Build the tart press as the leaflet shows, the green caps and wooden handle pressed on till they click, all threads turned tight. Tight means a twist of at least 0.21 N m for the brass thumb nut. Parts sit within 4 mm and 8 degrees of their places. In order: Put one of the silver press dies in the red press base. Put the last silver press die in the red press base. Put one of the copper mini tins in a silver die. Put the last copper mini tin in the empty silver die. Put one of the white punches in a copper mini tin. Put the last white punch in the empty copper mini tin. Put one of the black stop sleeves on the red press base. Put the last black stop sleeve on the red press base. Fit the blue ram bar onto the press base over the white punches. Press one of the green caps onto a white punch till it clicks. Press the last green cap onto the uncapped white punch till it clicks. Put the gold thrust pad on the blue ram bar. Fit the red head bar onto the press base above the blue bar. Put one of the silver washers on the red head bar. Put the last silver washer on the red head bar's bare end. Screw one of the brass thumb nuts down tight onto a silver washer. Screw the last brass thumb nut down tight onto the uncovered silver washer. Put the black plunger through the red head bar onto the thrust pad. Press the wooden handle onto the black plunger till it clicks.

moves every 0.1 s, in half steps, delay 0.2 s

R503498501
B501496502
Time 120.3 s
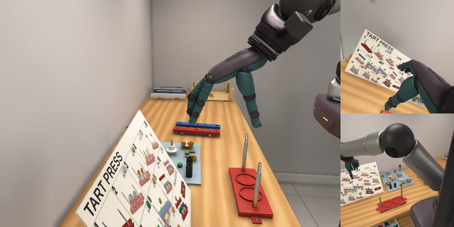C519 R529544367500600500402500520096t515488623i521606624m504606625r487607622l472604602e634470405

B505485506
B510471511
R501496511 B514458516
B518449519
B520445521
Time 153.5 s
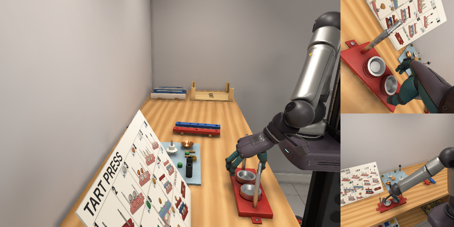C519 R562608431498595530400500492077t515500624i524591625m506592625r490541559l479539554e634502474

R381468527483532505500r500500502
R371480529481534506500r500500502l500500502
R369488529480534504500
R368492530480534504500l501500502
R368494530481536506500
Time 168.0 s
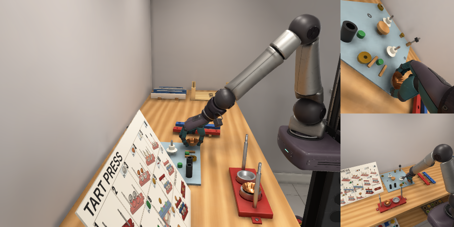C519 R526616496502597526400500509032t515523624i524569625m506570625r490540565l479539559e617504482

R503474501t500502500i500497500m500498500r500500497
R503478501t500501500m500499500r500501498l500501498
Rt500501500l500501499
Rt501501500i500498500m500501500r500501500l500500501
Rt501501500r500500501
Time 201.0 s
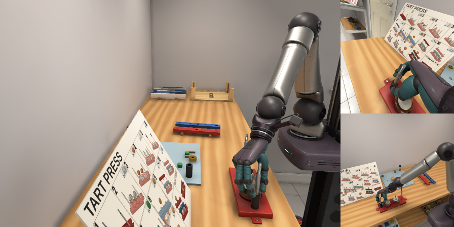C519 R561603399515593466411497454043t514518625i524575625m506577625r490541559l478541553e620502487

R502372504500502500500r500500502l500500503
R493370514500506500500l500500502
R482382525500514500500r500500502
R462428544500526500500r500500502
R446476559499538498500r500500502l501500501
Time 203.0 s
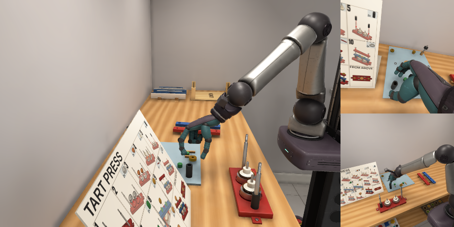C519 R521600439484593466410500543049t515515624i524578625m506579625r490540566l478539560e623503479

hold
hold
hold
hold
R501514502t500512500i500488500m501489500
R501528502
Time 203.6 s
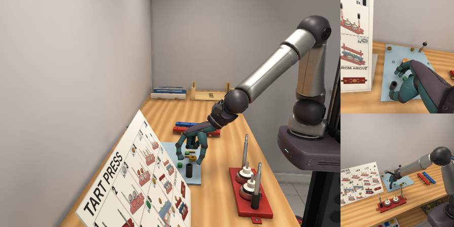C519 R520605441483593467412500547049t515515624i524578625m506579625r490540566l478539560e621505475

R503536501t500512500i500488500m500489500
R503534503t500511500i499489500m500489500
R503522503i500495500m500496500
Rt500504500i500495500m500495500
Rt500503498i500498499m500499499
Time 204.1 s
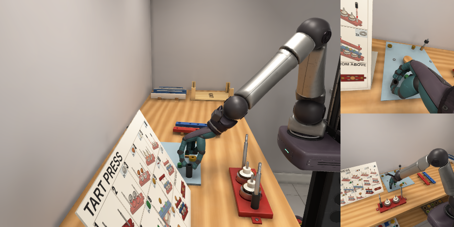C519 R520611441483593467412500547017t515531625i524562626m507563625r490540566l478539560e619508470

Rt501509496i499494498m500495498r500500498l501500498
Rt501516494i498492497m499493497r500500497
Rt501517495r500500497l501500497
R503488501r500500497
R503472501t502515495r500500497l501500497
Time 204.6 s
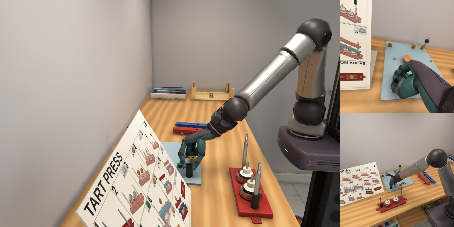C519 R520611441483593467412500547014t515533624i524560625m506562625r490540563l479539558e619508470

R507448501i498492497m500493497r500500497
R514428503500498500500r500500497l500500498
R530410505500496500500r500501497l500500498
R552398505500492500500
R573396509500490500500r500501498l500501498
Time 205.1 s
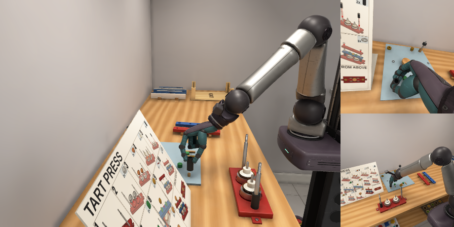C519 R521601441483593467411500546013t515533624i523561625m506562625r490540559l479539554e623504477

R593398510500486500500
R606408511500486500500
R615416512500484500500r499501499l500501499
R617426513500484500500
R617434513500484500500
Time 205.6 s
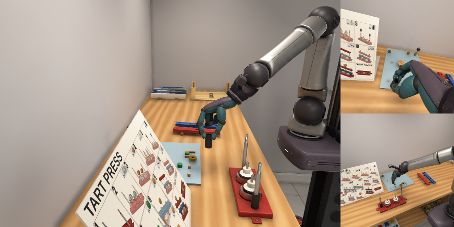C519 R540581443485593465408500539013t515533624i523561625m506562625r490541557l478540552e640497497

R612444510500484500500t501514495r500502499l500501499
R601458510502486499500
R582476510502488499500
R559498508
R536508505499494498500
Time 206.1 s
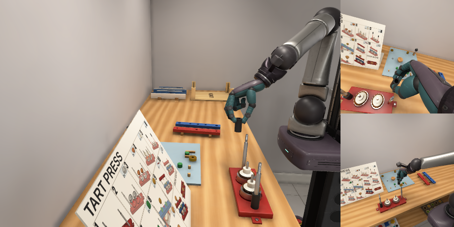C519 R560571445488593464405499530013t515533623i523561625m506562624r490543556l478542551e653497514

R518508501
R509504501
hold
hold
R501500502
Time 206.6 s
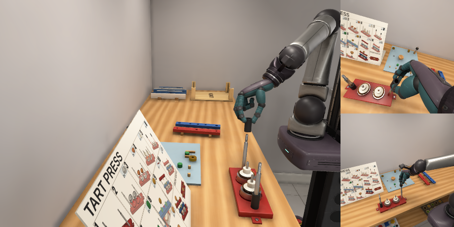C519 R566572445490593464404500527013t515533623i523561625m506562624r490543556l478542551e657498520

hold
hold
hold
R499500503
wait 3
R501500502503500501500
R502504499507500501500
R503508497512500504500
R503512497512500504500
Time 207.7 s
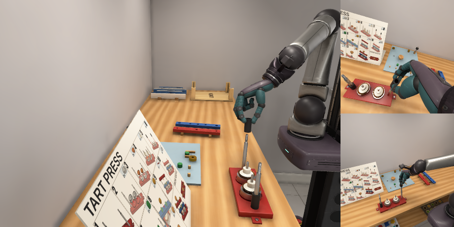C519 R566572445490593464404500527013t515533623i523561625m506562624r490543556l478542551e657498520

R501512497
R500514500
R501514502
R501514502
R501514502t501514496i499491497
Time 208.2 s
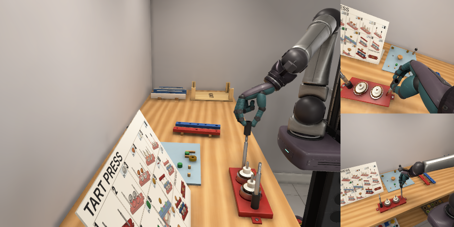C519 R566575445488595470404497526013t515533623i523561625m506562624r490543556l478542551e655497517

R501514502
R501516502
R501514502
R502514504
R502514504
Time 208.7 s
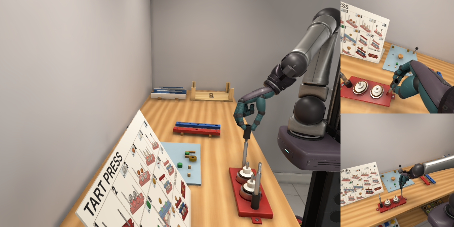C519 R566578445489595470404497526013t514533624i524560625m506562624r490543556l478542551e654497516

R501514502
R501514502
R501514502
R501514502
R501514502
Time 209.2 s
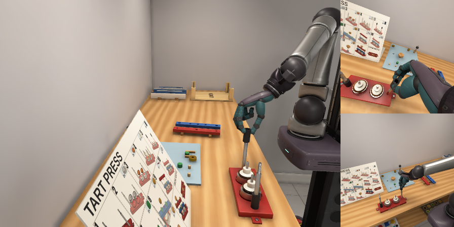C519 R566581445489595470404497526013t514533624i524560625m506562624r490543556l478542551e654497515

R501512502
hold
hold
hold
R501520502
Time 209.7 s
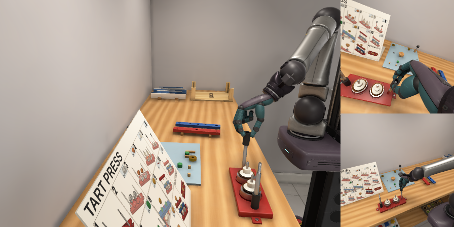C519 R566583445488595470404497526013t514533624i524560625m506562624r490543556l478542551e653497514

R501546502
R501576502
R501592502
R501596502
R503590501
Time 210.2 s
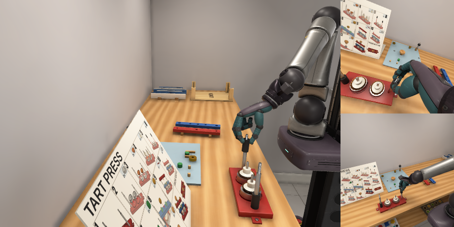C519 R566594445488595470404496526013t514533624i524560625m506562624r490543556l478542551e649496508

R503572501500500500500
R503554503
R502532504
hold
hold
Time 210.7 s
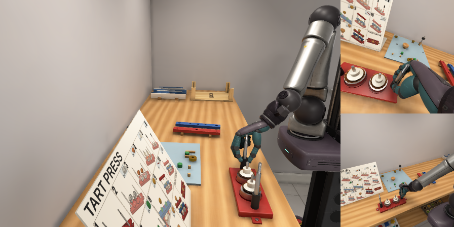C519 R566608445489595470404497526013t514533624i524560625m506562624r490543556l478542551e642496499

hold
hold
R501498502t501511497i499494498m500494498
R501496502t500504499i500498499m500498499
R501492502t500499500i500501500m500501500
R501488502t500497500i500503500m500503500
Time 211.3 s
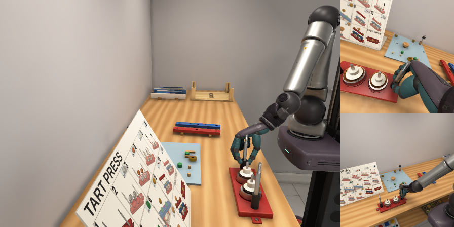C519 R566609445489595470404497526014t514532624i524560625m506562625r490543556l478542551e641496498

R501474502t500495500i500505500m500505500
R501456502t501483500i501519500m500518500r500498504l501499504
R501432502t501478500i500523500m500522500l500499503
R501410502i499518500r500498507l501498505
R503388501t500491500i499508500m501507500r500500504l500499502
